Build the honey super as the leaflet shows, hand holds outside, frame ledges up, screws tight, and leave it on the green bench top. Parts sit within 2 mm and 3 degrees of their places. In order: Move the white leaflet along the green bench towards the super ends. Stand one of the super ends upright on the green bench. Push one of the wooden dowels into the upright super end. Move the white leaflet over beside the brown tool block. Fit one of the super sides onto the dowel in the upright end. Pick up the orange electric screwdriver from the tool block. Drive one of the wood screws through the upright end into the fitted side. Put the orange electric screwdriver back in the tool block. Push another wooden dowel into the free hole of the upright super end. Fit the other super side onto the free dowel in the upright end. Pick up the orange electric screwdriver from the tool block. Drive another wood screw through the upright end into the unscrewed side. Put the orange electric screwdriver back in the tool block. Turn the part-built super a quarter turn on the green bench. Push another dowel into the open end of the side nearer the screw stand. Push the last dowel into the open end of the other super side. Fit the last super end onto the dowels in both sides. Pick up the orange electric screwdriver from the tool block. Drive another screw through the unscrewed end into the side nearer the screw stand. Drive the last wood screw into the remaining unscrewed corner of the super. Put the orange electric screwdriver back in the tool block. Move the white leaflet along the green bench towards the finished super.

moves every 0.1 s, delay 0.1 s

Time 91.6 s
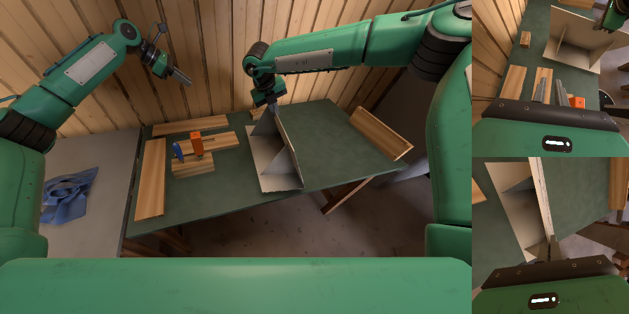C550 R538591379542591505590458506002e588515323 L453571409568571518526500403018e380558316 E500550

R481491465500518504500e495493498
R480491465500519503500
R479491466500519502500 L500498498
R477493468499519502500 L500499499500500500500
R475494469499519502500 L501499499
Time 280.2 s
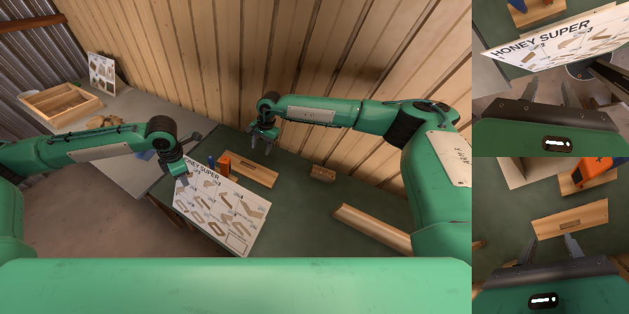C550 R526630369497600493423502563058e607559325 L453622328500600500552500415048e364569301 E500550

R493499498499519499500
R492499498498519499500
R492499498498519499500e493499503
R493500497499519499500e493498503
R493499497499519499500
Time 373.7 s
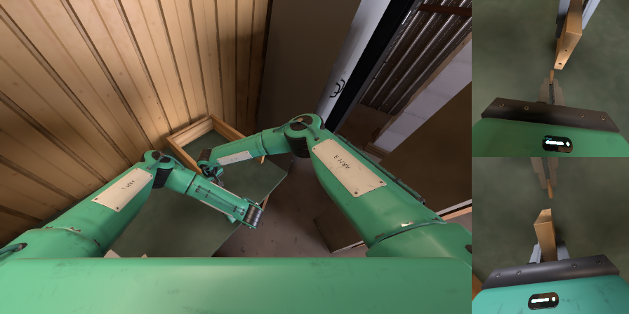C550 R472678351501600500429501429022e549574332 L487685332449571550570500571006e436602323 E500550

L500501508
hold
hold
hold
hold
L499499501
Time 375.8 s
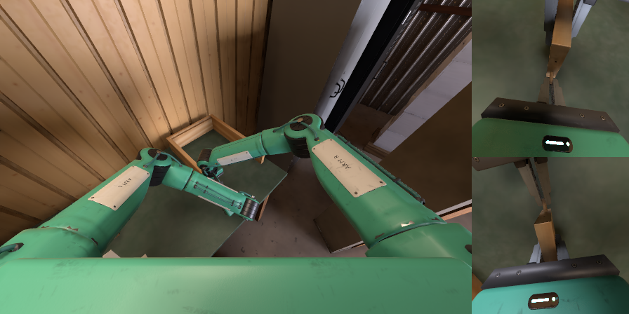C550 R472678350501600500429501429022e549575332 L485686338450571550571500571006e434600324 E500550

hold
hold
L501499499
L504499496
L507499493
L507499492
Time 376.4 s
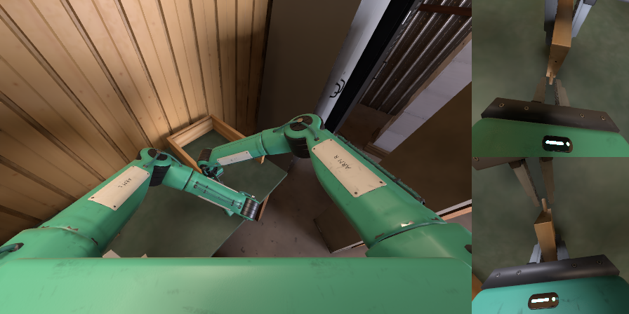C550 R472678350501600500429501429022e549574332 L486686338451571550571500570018e435600324 E500550

L506499493
L504499495
hold
hold
hold
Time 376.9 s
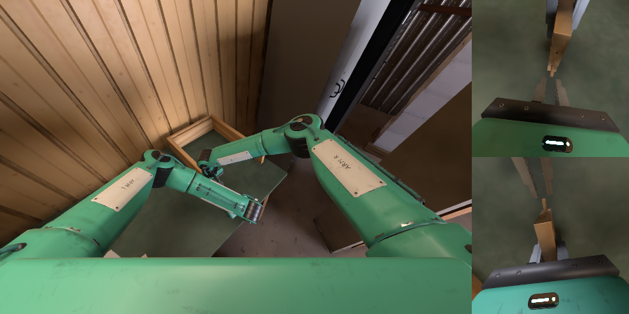C550 R472678350501600500429501429022e549575332 L488686335451571550571500570018e436601323 E500550

L500499499501500501482
hold
L500499499500500500500
hold
Le495507497
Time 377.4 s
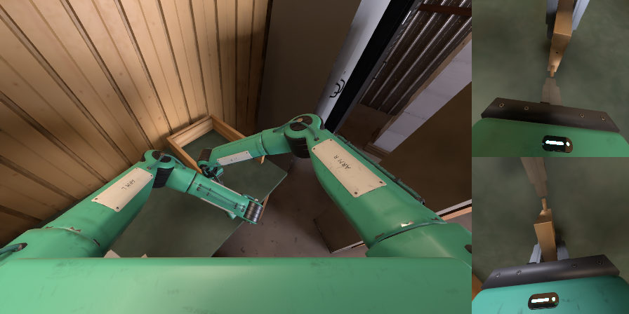C550 R472678350501600500429501429022e549575332 L488686336450571550571500570000e436601323 E500550

L501499499e485523487
Le479536477
Le479540471
L499500499e483539469
Le486538467
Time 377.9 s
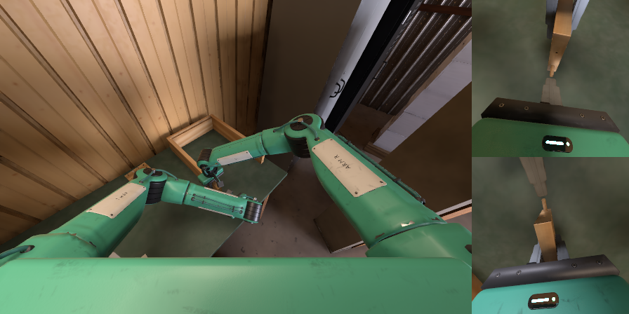C550 R472678350501600500429501429022e549574332 L488686336450571550571500571000e429614315 E500550

Le490536465
Le494534463
Le498532462
Le501531461
Le504529460
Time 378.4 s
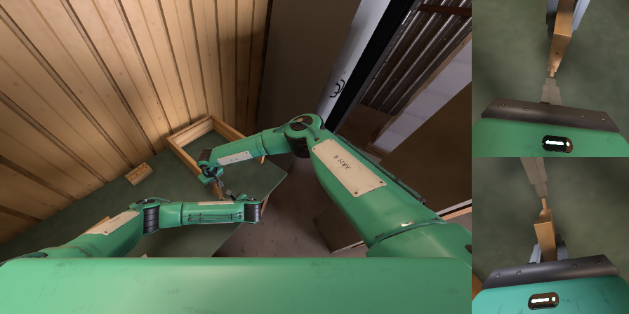C550 R472678351501600500429501429022e549574332 L488686336450571550571500571000e424632297 E500550

L501499498e508526459
Le511525457
Le515522457
Le519520456
Le522518456
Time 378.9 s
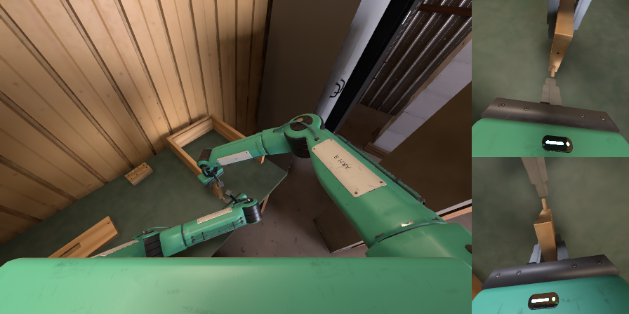C550 R472678351501600500429501429022e549575333 L488686336450571550571500571000e428646274 E500550

Le526515456
Le530512456
Le534508456
Le537504457
L501499500e533501466
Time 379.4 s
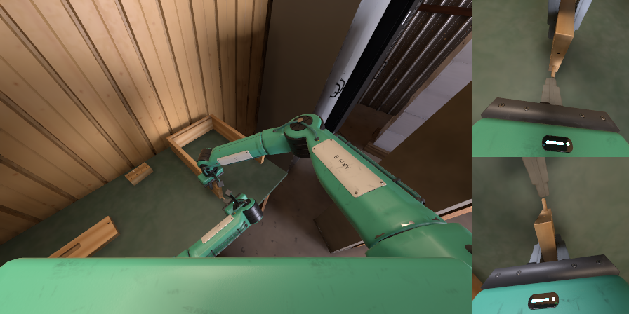C550 R472678351501600501429501429022e549575333 L488686336450571550571500571000e446654246 E500550

R500499498 L499499502e517500485
R501499498 L496499505
R502499497 L495498506
R503499495 L494498507
R504499494 L493498508
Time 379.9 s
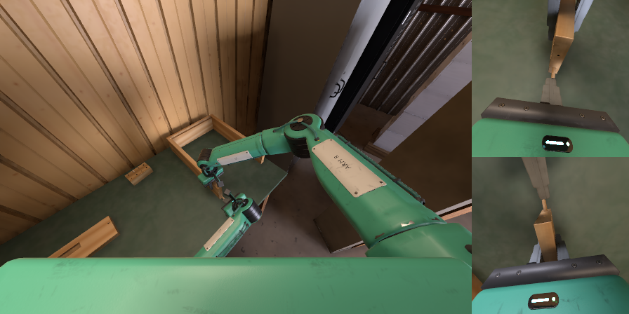C550 R472678351501600501429501429022e549574333 L487686337451571550571500570000e449654241 E500550

R505499493 L492498509
R506499492 L491498510
R507499491 L490498510
hold
hold
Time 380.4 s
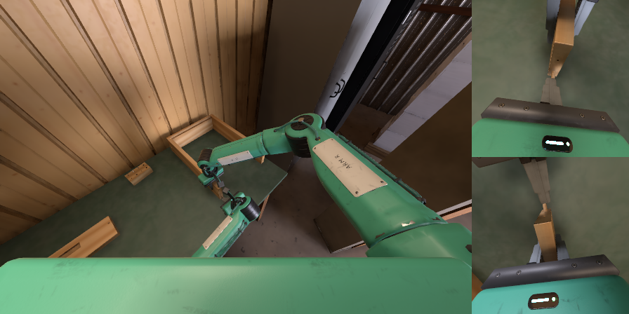C550 R472678350500600501429501429022e550574332 L486686338452572549571500570000e449654242 E500550

L492499509502499502500
R504499493 L494499506
R501499497 L499499501
R499499499 L503497497
L507494494
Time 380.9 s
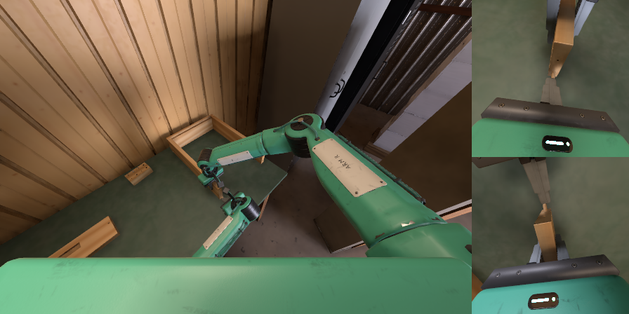C550 R472678350500600501429501429022e549574333 L485686338450571549571500571000e449654242 E500550

L510492491501500500518
L511490489
L510490490
hold
hold
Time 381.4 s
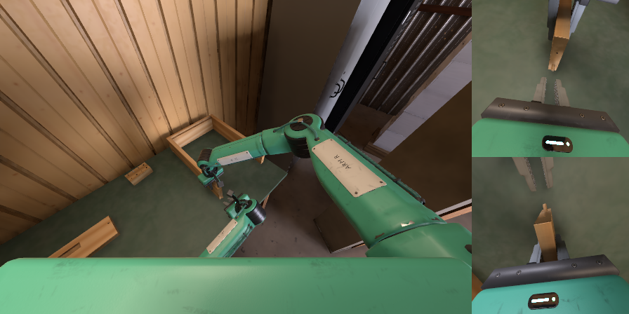C550 R472678351500600501429501429022e549575333 L490682334450571550571500571018e452654240 E500550

hold
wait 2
R500499499499500501526
hold
hold
R500499499
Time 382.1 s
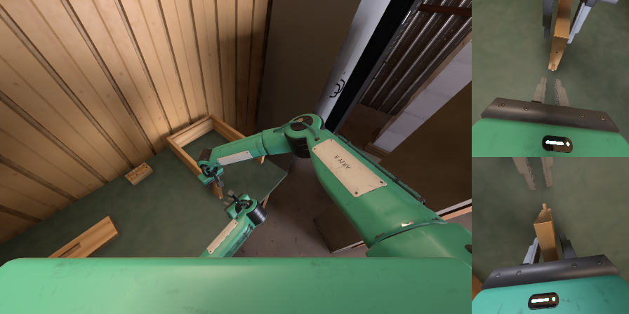C550 R472678351500600500429500429048e550575333 L490682334450571550571500571018e452654240 E500550

hold
hold
R500493499
R500480499
R500469499
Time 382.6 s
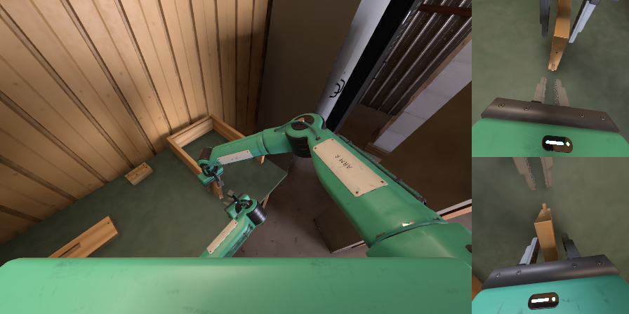C550 R471676351500600500429499429048e550574333 L490682334450571550571500571018e452654240 E500550

R501465499
R500466499
R500466499
R500473499
R500485499
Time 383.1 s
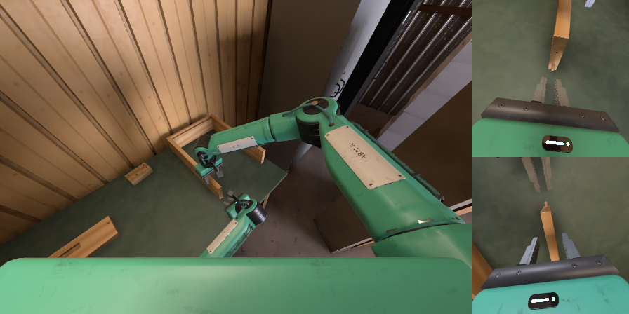C550 R471657351499600500429500429048e554562335 L490682334450571550571500571018e452654240 E500550

hold
R500499499
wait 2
B501498500
B507493500
B515485500
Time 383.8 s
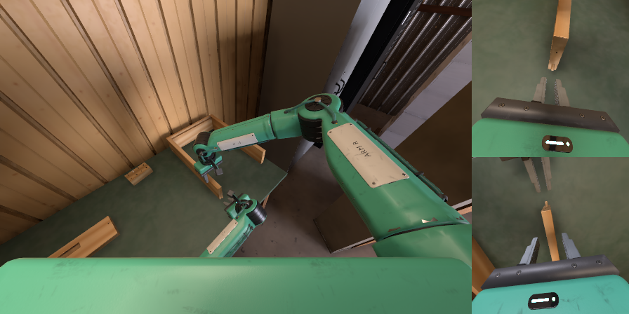C550 R472657351500600500429500429048e554561335 L490682334450571550571500571018e452654240 E500550

L502500501 B523476500
B531468500
B537463500
B542457499
B544454499
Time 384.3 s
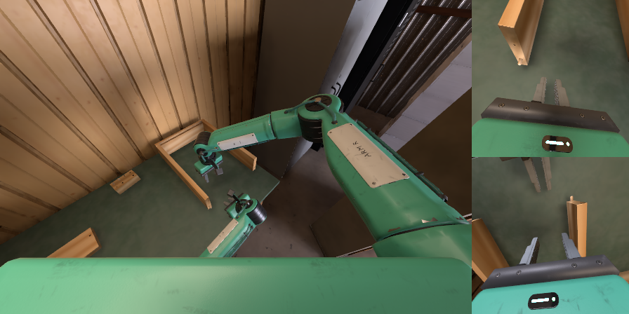C550 R472657351500600500429500429048e552561333 L490682334450571550571500571018e450654238 E500550

B546453500
B547453500
B545454500
B542457500
B536463500
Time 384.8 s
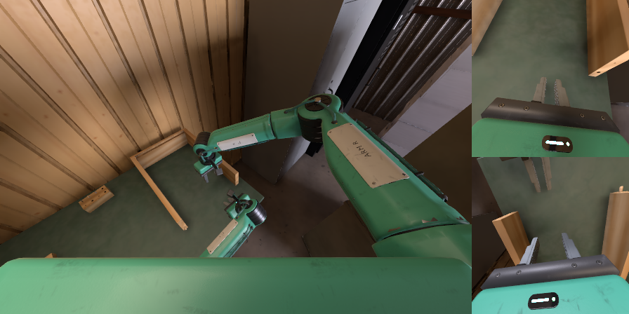C550 R471657350499600499429499429048e553561334 L490682333450571550571500571018e451654239 E500550

B531468499
B524475499
B515484500
B507493500
hold
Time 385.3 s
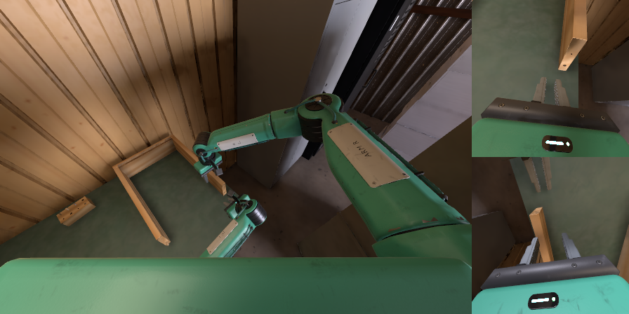C550 R471657350499600499429499429048e553561334 L489682333450571550571500571018e451654238 E500550

hold
hold
hold
R502500501
hold
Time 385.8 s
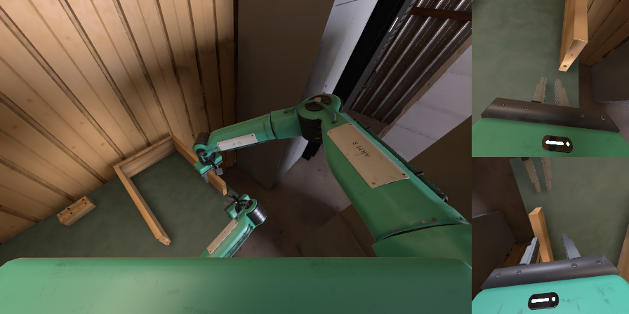C550 R471657351500600500429499429048e554561335 L490682334450571550571500571018e452654240 E500550

hold
hold
hold
hold
R518491508 L505484496500501500500
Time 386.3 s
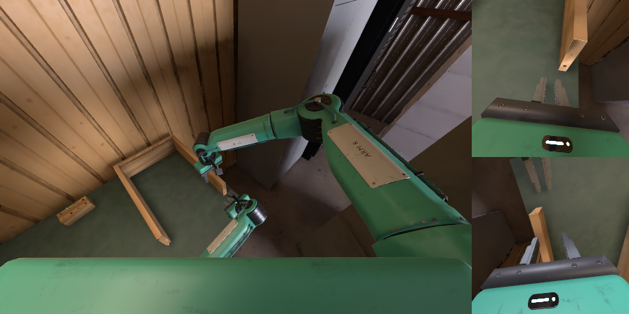C550 R472657351500600500429500429048e554561335 L490682334450571550571500571018e452654240 E500550

R536482517 L510470493501503500500
R547477523 L512467495503509501500
R546478522 L511473500505515502500
R544478522 L508478505505518503500
R542478521 L506482506505518502500e476502509
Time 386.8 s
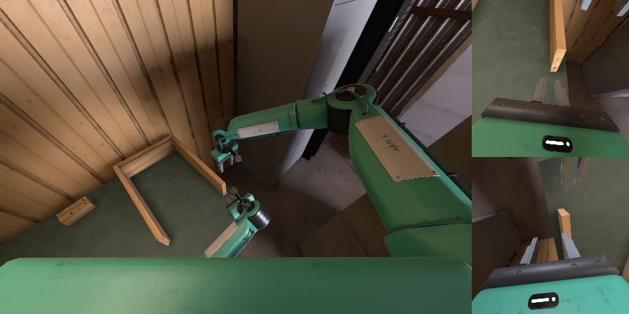C550 R490648361499600500429499429048e570555335 L494669333458567561581498559018e450654239 E500550

R544477522 L506483506506518502500
R544478521 L508483506506518502500
R544479521e530487492 L509482506506518502500
R542480520 L508482505506518502500
R526486513 L507483505506518502500
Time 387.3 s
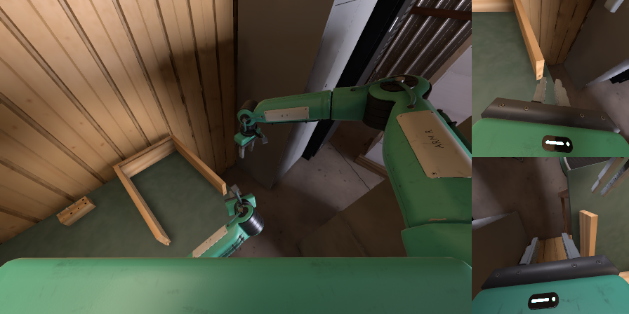C550 R514637373499600500429499429048e589548332 L499660336478559578596497528018e437655243 E500550

R508495503 L507483505505518502500
L507482505505518502500e473497516
L507483504505517502500e474496517
L505489502504511501500
R500499499
